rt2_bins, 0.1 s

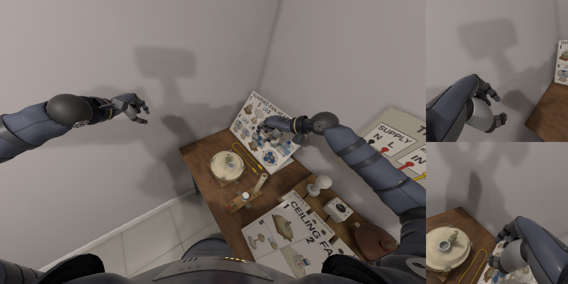R 544 -215 278, 15 23 -96, 70 66 27, 14, tips 15 27 125, 15 68 125, 6 43 74, -10 40 66, -21 40 60. L 539 251 395, 30 -26 -92, -95 0 -31, 14, tips 15 -26 124, 15 -68 126, 6 -43 74, -10 -40 66, -21 -39 60. Base. Head 0 50. Camera 127 0 735, 64 0 -76, 0 -100 0

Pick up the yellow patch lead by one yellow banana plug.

0 129 129 113 122 127 148 219 128 128 128 128 128 128 128 128 128 128 128 128 128 128 128 128 128 128 128 128 128 217 128 128 128 128 128 128 128 128 128 128 128 128 128 128 128 128 128 128 128 128
